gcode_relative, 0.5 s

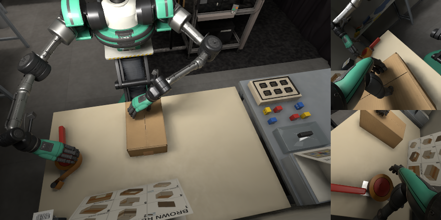R 589 -357 908, -6 -24 -97, 20 95 -24, 96, tips 15 -31 112, 21 124 112, 3 125 113, -12 126 109, -29 121 89. L 441 27 918, 1 0 -100, 2 100 0, 53, tips 15 -16 124, 20 -84 125, 4 -83 125, -12 -86 122, -27 -88 109. Base. Camera 924 60 1711, -50 9 -86, 17 98 0

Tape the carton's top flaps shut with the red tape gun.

T1 G91 G1 X3.8 Y2.7 Z-24.0 A-0.1 B-0.7 C0.0 S95.8
T2 G91 G1 X0.0 Y0.0 Z0.0 A0.0 B0.0 C0.0 S58.8
